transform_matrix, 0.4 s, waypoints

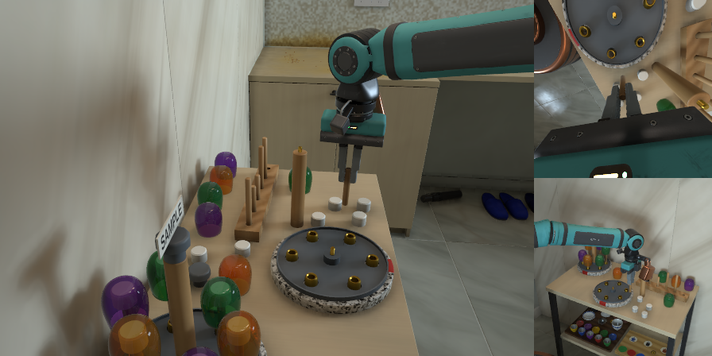R 499 -381 920, 0 0 -100, 98 -19 0, 11. Camera 620 371 1316, 4 -88 -47, -100 -4 0
matrix: 0.186 0.983 0.002 0.499 0.983 -0.186 -0.003 -0.381 -0.002 0.003 -1.000 0.920; gripper: 0.011

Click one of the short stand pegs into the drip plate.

matrix: 0.185 0.983 0.002 0.491 0.983 -0.185 0.002 -0.331 0.002 0.002 -1.000 0.893; gripper: 0.000
